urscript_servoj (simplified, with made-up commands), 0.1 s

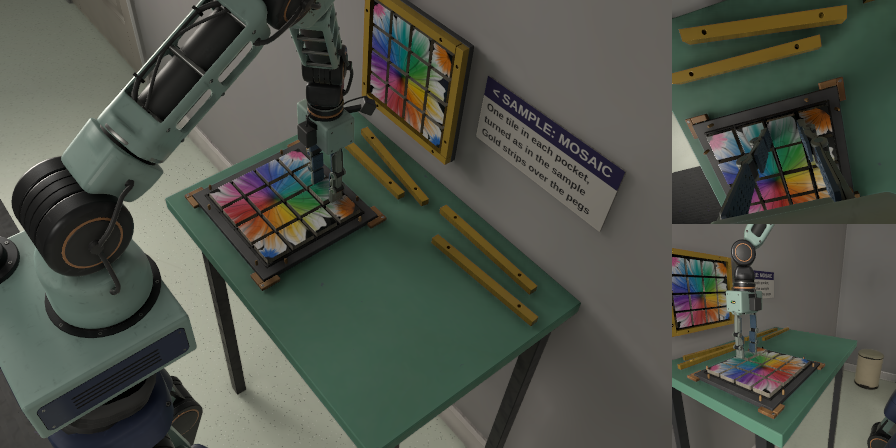R joints -1 54 23 100 -34 33 -136, 509 159 45, 0 1 -100, 0 -100 -1, 46. Torso joints 438. Base. Camera -58 -628 1035, 39 53 -75, 80 -60 0
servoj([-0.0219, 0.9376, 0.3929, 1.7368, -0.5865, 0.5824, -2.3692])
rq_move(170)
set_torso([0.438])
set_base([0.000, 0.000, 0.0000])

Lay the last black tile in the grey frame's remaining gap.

servoj([-0.0207, 0.9393, 0.3955, 1.7347, -0.5895, 0.5844, -2.3757])
rq_move(151)
set_base([0.000, 0.000, 0.0001])
